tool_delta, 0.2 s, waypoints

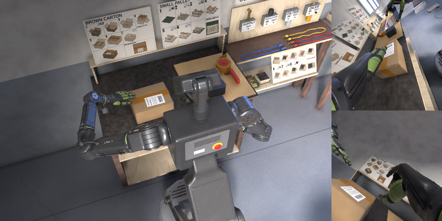R 4 1248 1149, -63 48 60, -33 -88 35, 42, tips 15 8 125, 15 85 125, 6 44 74, -10 40 66, -22 39 59. L -333 1306 1102, 16 98 11, -80 20 -57, 30, tips 56 -104 74, 27 -144 96, 4 -153 102, -18 -145 97, -40 -124 85. Base. Camera 1481, -4 77 63, 100 6 0

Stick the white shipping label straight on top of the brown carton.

R500500500500500500499t500501500i500500500m500500500r500500500l500500499 L488543468500500500499t499500500i500500501m500500500r500499499 B500500500
